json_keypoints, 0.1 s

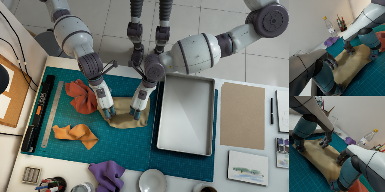R 684 -114 24, 0 5 -100, 94 34 2, 65, tips 21 16 153, 30 101 154, 6 101 154. L 673 22 35, 1 -4 -100, -98 18 -1, 64, tips 20 -16 152, 30 -100 154, 6 -100 155. Base. Camera 924 79 1038, -29 -3 -96, -14 99 1
{"right": {"points": [683.8, -119.8, 144.0, 644.5, -128.6, 23.3, 724.3, -99.8, 25.0], "thumb": [21.4, 15.6, 153.0], "index": [30.1, 100.7, 154.5], "middle": [5.7, 101.0, 154.3]}, "left": {"points": [672.2, 26.3, 155.4, 631.8, 29.1, 34.9, 714.0, 14.0, 36.0], "thumb": [20.4, -16.1, 152.4], "index": [30.1, -100.0, 154.4], "middle": [5.9, -100.1, 154.6]}, "base": [0.0, 0.0, 0.000]}

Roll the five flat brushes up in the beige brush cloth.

{"right": {"points": [686.3, -119.4, 141.7, 643.7, -129.4, 20.8, 730.4, -98.1, 22.8], "thumb": [21.4, 12.4, 153.0], "index": [30.0, 103.4, 154.5], "middle": [5.7, 104.8, 154.3]}, "left": {"points": [671.5, 28.1, 143.1, 626.6, 31.6, 22.2, 719.8, 14.6, 24.2], "thumb": [21.6, -9.7, 153.6], "index": [30.1, -104.2, 154.8], "middle": [5.9, -104.6, 154.6]}, "base": [0.1, 0.2, 0.000]}
